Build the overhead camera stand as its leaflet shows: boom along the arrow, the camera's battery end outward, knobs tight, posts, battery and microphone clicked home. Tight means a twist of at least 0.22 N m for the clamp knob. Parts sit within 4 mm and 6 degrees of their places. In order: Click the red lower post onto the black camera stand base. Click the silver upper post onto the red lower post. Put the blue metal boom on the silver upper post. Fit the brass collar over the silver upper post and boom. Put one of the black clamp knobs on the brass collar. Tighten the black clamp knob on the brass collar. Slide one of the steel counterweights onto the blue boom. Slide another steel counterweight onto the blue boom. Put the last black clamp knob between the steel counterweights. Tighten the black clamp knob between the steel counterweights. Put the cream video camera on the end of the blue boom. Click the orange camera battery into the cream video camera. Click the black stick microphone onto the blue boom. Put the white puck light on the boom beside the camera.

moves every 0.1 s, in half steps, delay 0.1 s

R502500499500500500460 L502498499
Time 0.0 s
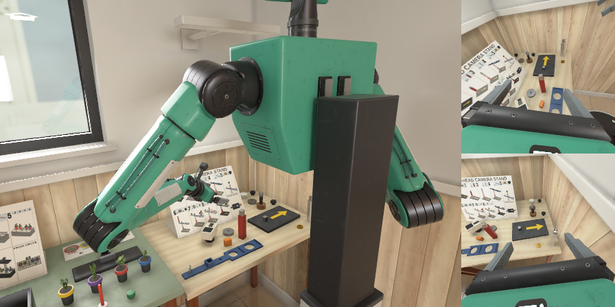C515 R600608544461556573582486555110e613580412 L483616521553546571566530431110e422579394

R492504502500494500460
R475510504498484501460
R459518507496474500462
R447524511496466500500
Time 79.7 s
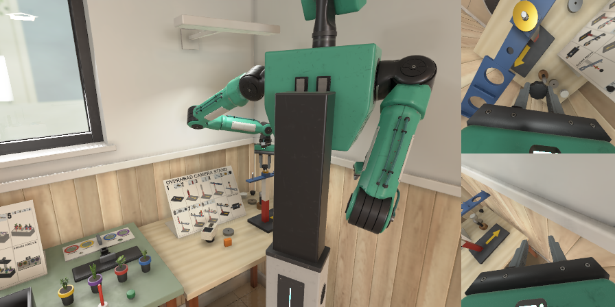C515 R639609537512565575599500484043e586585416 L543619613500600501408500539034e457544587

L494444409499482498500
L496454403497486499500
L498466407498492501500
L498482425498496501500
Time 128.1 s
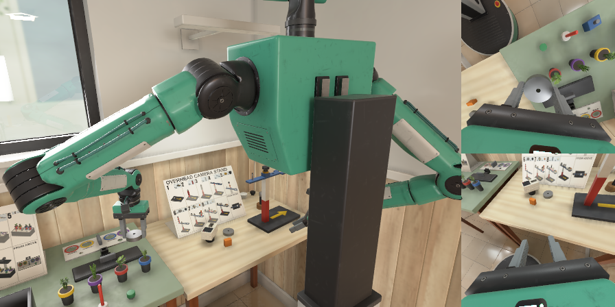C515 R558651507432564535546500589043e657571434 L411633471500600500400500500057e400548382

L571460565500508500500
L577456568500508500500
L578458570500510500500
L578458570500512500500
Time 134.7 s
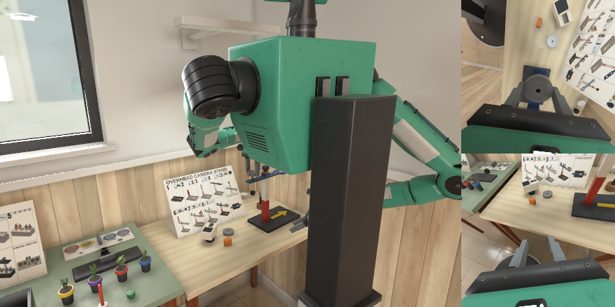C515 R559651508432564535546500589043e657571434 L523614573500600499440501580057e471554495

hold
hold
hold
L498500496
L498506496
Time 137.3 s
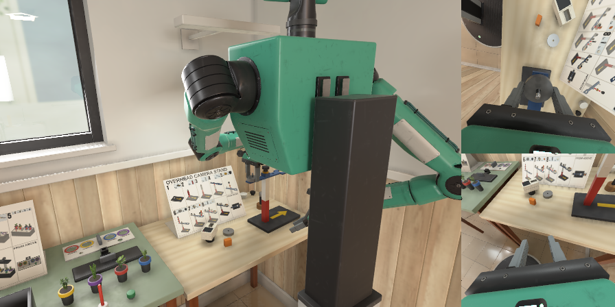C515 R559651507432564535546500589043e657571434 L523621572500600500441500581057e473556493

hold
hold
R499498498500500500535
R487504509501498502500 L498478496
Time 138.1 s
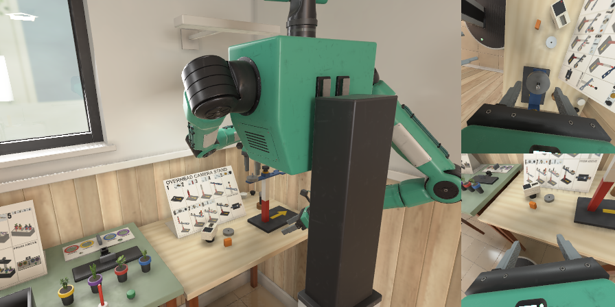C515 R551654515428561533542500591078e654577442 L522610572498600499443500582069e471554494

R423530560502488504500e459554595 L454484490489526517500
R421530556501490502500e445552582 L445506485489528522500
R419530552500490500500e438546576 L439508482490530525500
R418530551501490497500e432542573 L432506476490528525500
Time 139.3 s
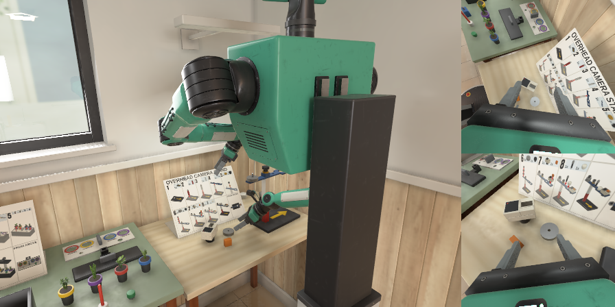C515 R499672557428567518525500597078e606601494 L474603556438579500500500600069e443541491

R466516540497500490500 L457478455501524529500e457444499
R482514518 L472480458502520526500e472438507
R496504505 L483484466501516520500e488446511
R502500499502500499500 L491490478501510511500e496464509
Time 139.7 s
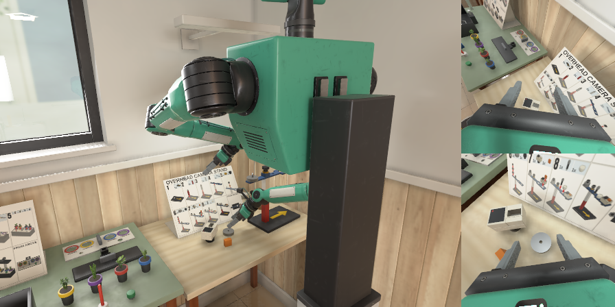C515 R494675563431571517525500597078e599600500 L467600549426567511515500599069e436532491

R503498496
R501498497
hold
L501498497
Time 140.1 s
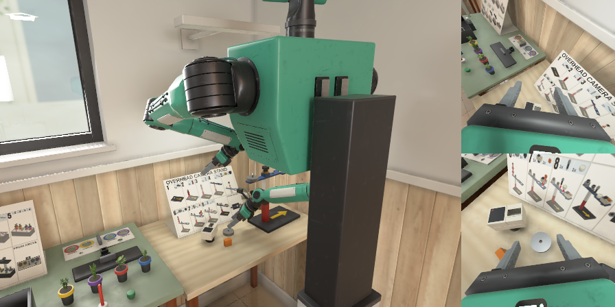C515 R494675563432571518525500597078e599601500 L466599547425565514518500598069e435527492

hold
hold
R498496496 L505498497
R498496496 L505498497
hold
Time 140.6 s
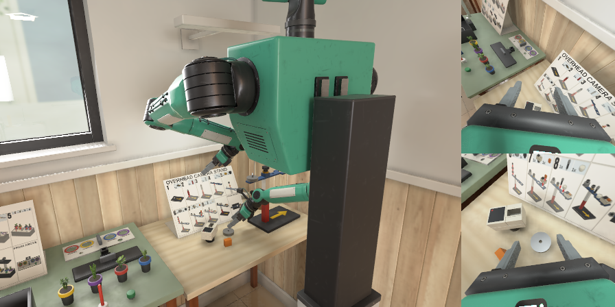C515 R494675563432571518525500597078e599601499 L467599547425565514518500598069e436527492

L501498497
hold
hold
R496514500
R489538505
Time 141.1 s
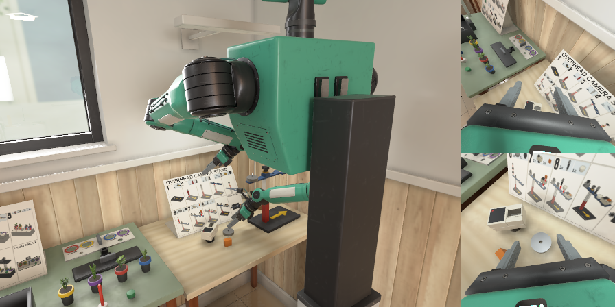C515 R494676563432571518525500597078e598601500 L467599547425565513518500598069e436527493

R483552506
R479554506
R481544503
R489526501
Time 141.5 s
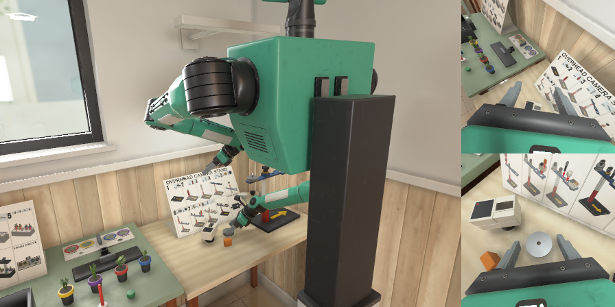C515 R490688565431571518525500597078e588599504 L467599548425565513518500598069e436527493

R497512499
hold
hold
R499498498500500500460
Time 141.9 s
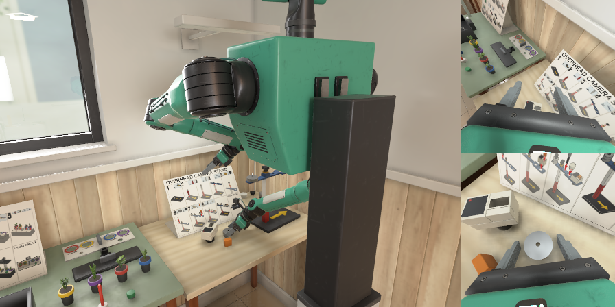C515 R489689565431571518525500597078e586599505 L467599547425565514518500598069e436527493

R499498498500500500460
R499498498500500500460
R501498497500500500490
R501498497500500500490
R501498497500500500490
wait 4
R504472494
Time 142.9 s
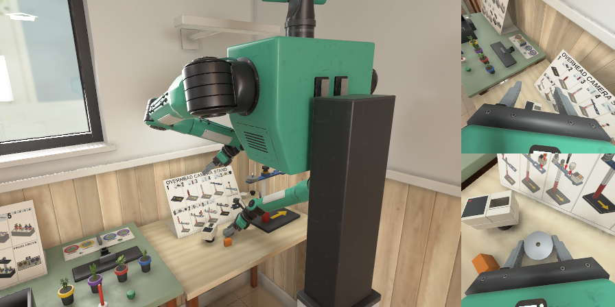C515 R489689565431571517525500597057e586599505 L467599547425565513518500598069e436527493

R511446486
R528426470
R547422451
R557420444e590504447
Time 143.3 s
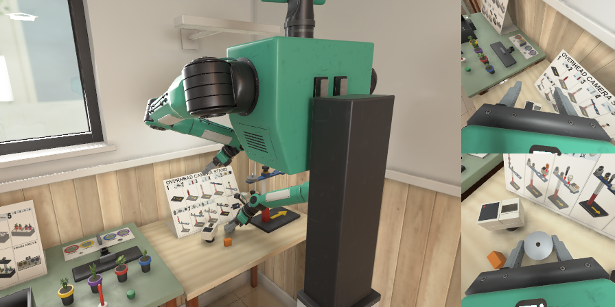C515 R492680562432571517525500597057e595601500 L467599548425565513518500598069e436527493

R560422445e585498450
R558422450e578494456
R556418460e573490463
R553410471e565486474
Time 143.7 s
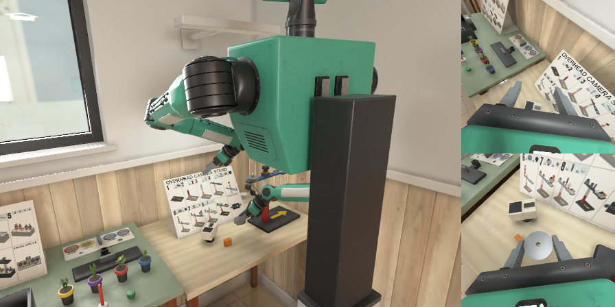C515 R507661550432571517525500597057e619600485 L467599547425565513518500598069e436527493

R550404479e562484484
R546402488500500500500e554482495
R543400496e545482500
R540398504e526490489
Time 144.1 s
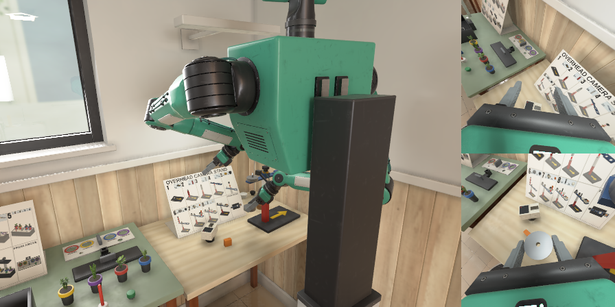C515 R518641546432571518525500597057e631596482 L467599547425565513518500598069e436527493

R539398511e518494495
R535398520e522490520
R532402531e523484545
R525410550
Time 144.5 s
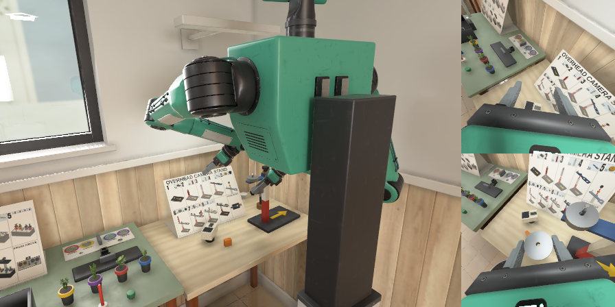C515 R525622549432571517525500597057e635595482 L467599547425565513518500598069e436527493

R519422564
R512446559
R507470541
R503486519
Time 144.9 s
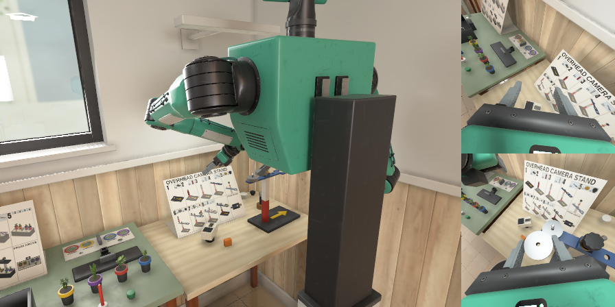C515 R530607561432571517525500597057e637591495 L467599548425565513518500598069e436527493

hold
hold
hold
hold
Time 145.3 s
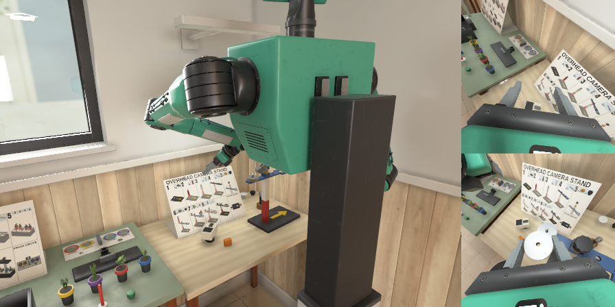C515 R531606564432571517525500597057e637591497 L467599547425565514518500598069e436527492

hold
R498496496
R496496497
hold
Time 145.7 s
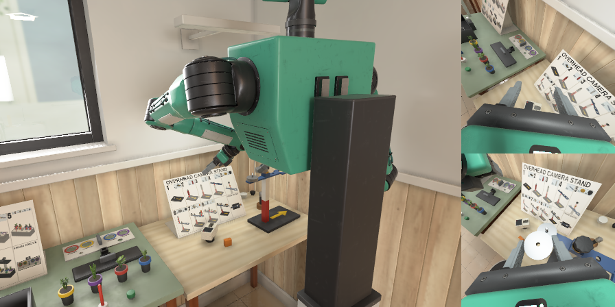C515 R530606564432571517525500597057e636591497 L467599548425565513518500598069e436527492

R498498496
R500498496
hold
R493496504
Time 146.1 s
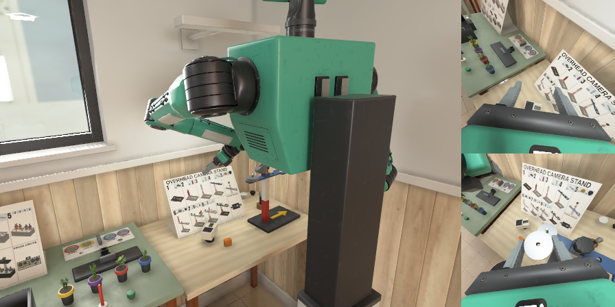C515 R530606564432571517525500597057e636591497 L467599547425565513518500598069e436527492

R480498514
R466500526
R457502535501500502500
R462506531
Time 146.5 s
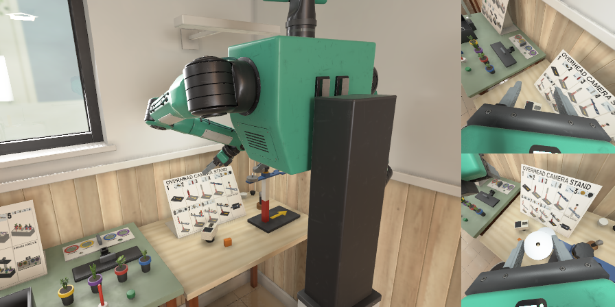C515 R525606569432571517525500597057e629593502 L467599547425565513518500598069e436527492

R477514516
R493514504e493500508
hold
hold
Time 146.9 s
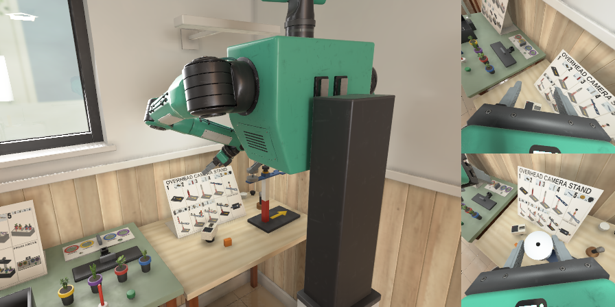C515 R521610573431571517525500597057e626593504 L467599548425565513518500598069e436527493

hold
hold
R496496497
R496498497
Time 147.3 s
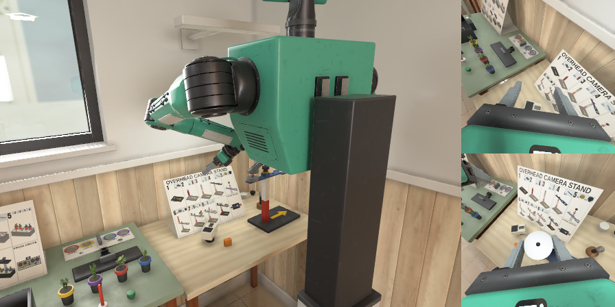C515 R521610573431571517525500597057e626593504 L467599548425565513518500598069e436527492

R497500499
R499504498
R498506496
R500508496
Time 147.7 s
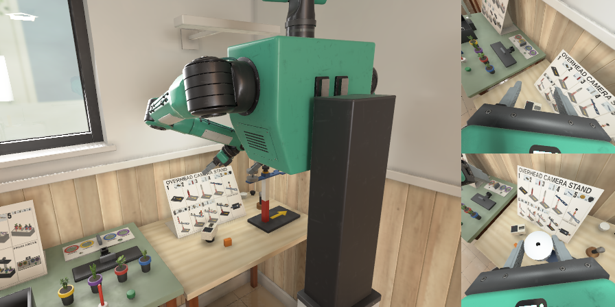C515 R520611573431570517525500597057e626594504 L467599547425565513518500598069e436527493

R501508497
R499508498
R498506496
R500506496
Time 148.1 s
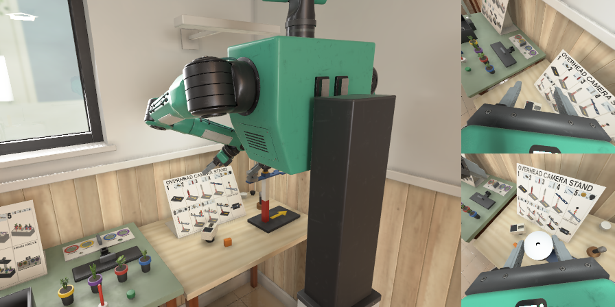C515 R520613573431570517525500597057e626594503 L467599547425565513518500598069e436527493

R498512496
R499496498
hold
R497496499
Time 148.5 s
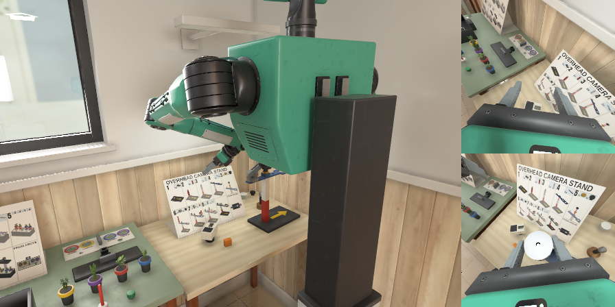C515 R520613573431570518525500597057e626594503 L467599547425565513518500598069e436527493

hold
hold
hold
R498498496
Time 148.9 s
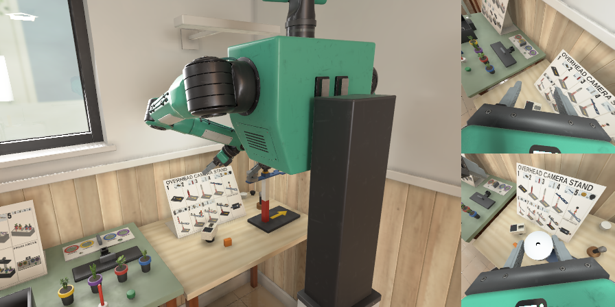C515 R520613573431571517525500597057e626594503 L467599547425565513518500598069e436527492

R498502496
R500506496
R500510496498500501500
R499496498500500500500
hold
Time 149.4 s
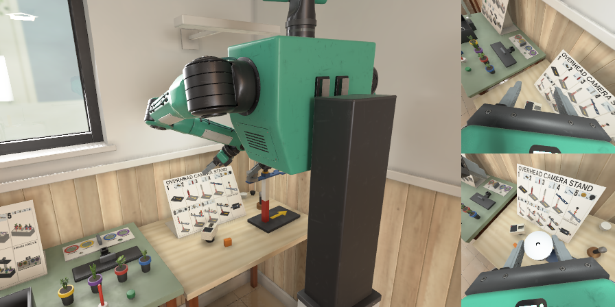C515 R520613573430570517525501597057e626594503 L467599547425565514518500598069e436527492

hold
R500498496500500500500
hold
hold
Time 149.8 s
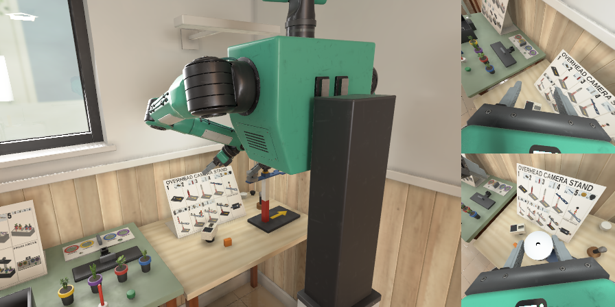C515 R520613573431570517525501597057e626594503 L467599547425565513518500598069e436527493

hold
R500494496
hold
R500494496
hold
R501498497500500500500
R501504497
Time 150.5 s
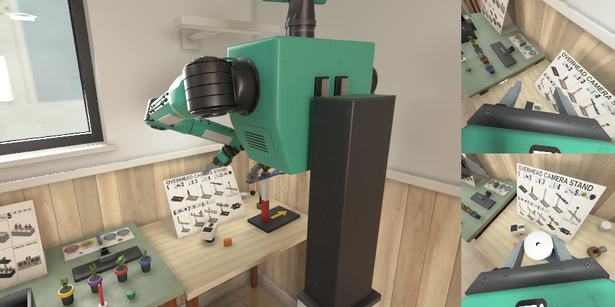C515 R520613573431570517525501597057e626594503 L467599547425565513518500598069e436527493

R498506496
R498508496
R500508496500500500500
R500506496
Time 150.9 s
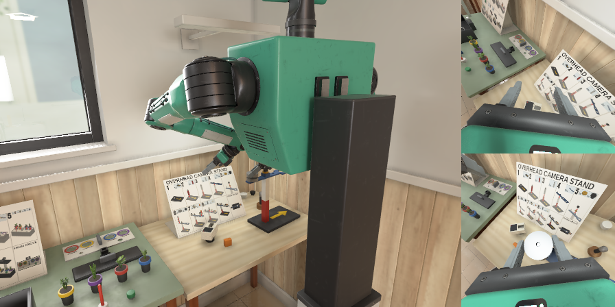C515 R520615573431570517525501597057e626594502 L467599547425565513518500598069e436527493

R500506496
R500508496
R498508496
R500512496
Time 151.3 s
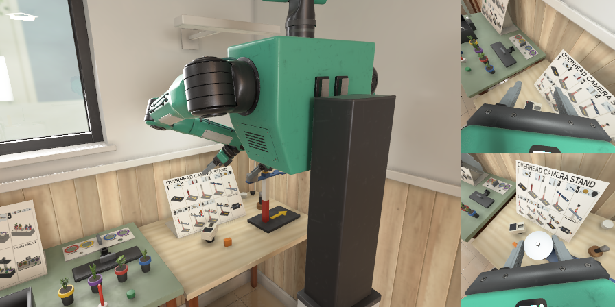C515 R520616573431570517525500597057e626594501 L467599547425565513518500598069e436527493

R501496497
hold
hold
hold
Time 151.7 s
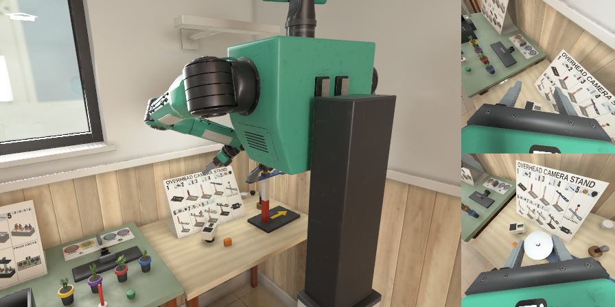C515 R520616573431570517525501597057e626594502 L467599548425565513518500598069e436527493

hold
hold
R498498496500500500512
hold
